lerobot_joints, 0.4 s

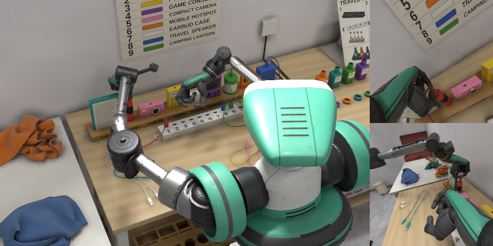R joints 78 8 -40 52 95 -91 -10, 557 39 173, -62 35 -70, 49 87 -1, 10, tips 17 30 107, 18 65 108, 6 44 74, -10 40 66, -22 39 60. L joints 97 31 -82 56 69 -55 31, 755 201 144, 9 -9 -99, -100 0 -9, 0, tips 18 -36 106, 19 -53 108, 6 -45 62, -10 -43 56, -22 -41 51. Torso joints 200. Base. Camera -653 608 1324, 67 -31 -67, -41 -91 1
{"right_j1.pos": 77.8, "right_j2.pos": 8.1, "right_j3.pos": -39.7, "right_j4.pos": 51.7, "right_j5.pos": 95.3, "right_j6.pos": -90.7, "right_j7.pos": -9.9, "right_grip.pos": 10, "right_thumb_x.pos": 17.1, "right_thumb_y.pos": 29.5, "right_thumb_z.pos": 106.7, "right_index_x.pos": 17.9, "right_index_y.pos": 64.8, "right_index_z.pos": 107.9, "right_middle_x.pos": 6.0, "right_middle_y.pos": 43.7, "right_middle_z.pos": 74.2, "right_ring_x.pos": -10.1, "right_ring_y.pos": 39.9, "right_ring_z.pos": 66.1, "right_little_x.pos": -21.6, "right_little_y.pos": 39.0, "right_little_z.pos": 59.9, "left_j1.pos": 97.2, "left_j2.pos": 30.6, "left_j3.pos": -81.5, "left_j4.pos": 55.8, "left_j5.pos": 68.8, "left_j6.pos": -54.5, "left_j7.pos": 30.5, "left_grip.pos": 0, "left_thumb_x.pos": 17.6, "left_thumb_y.pos": -36.1, "left_thumb_z.pos": 105.8, "left_index_x.pos": 19.0, "left_index_y.pos": -52.6, "left_index_z.pos": 107.9, "left_middle_x.pos": 6.5, "left_middle_y.pos": -44.7, "left_middle_z.pos": 62.3, "left_ring_x.pos": -9.7, "left_ring_y.pos": -42.6, "left_ring_z.pos": 55.8, "left_little_x.pos": -22.0, "left_little_y.pos": -41.4, "left_little_z.pos": 51.1, "t1.pos": 200.0, "forward.pos": 0.0, "left.pos": 0.0, "turn_left.pos": 0.0}

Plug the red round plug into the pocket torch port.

{"right_j1.pos": 78.1, "right_j2.pos": 7.8, "right_j3.pos": -39.7, "right_j4.pos": 51.1, "right_j5.pos": 95.3, "right_j6.pos": -90.8, "right_j7.pos": -10.1, "right_grip.pos": 10, "right_thumb_x.pos": 17.3, "right_thumb_y.pos": 28.6, "right_thumb_z.pos": 106.9, "right_index_x.pos": 18.7, "right_index_y.pos": 64.8, "right_index_z.pos": 108.3, "right_middle_x.pos": 6.0, "right_middle_y.pos": 43.8, "right_middle_z.pos": 74.4, "right_ring_x.pos": -10.2, "right_ring_y.pos": 40.3, "right_ring_z.pos": 65.6, "right_little_x.pos": -21.4, "right_little_y.pos": 39.0, "right_little_z.pos": 60.0, "left_j1.pos": 97.2, "left_j2.pos": 30.5, "left_j3.pos": -81.4, "left_j4.pos": 55.5, "left_j5.pos": 69.0, "left_j6.pos": -55.2, "left_j7.pos": 30.0, "left_grip.pos": 0, "left_thumb_x.pos": 18.6, "left_thumb_y.pos": -47.8, "left_thumb_z.pos": 100.3, "left_index_x.pos": 21.8, "left_index_y.pos": -40.3, "left_index_z.pos": 100.6, "left_middle_x.pos": 6.4, "left_middle_y.pos": -44.8, "left_middle_z.pos": 62.2, "left_ring_x.pos": -9.8, "left_ring_y.pos": -42.7, "left_ring_z.pos": 55.5, "left_little_x.pos": -21.5, "left_little_y.pos": -41.0, "left_little_z.pos": 51.5, "t1.pos": 199.2, "forward.pos": 0.0, "left.pos": 0.0, "turn_left.pos": 0.0}
